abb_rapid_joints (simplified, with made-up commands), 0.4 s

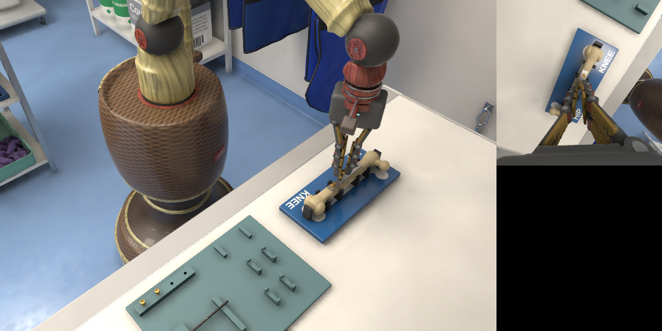R joints 17 19 15 82 0 64 -117, 629 -187 96, 1 0 -100, -99 -16 -1, 7. Torso joints 46. Base. Camera 757 -825 730, -34 61 -72, 88 48 0
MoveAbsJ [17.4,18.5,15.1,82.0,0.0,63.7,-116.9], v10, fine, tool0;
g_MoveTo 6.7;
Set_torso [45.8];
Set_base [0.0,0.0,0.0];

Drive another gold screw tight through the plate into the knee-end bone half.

MoveAbsJ [17.4,18.8,15.5,82.1,0.0,62.9,-116.9], v20, fine, tool0;
g_MoveTo 0.4;
Set_base [-0.2,0.0,0.0];
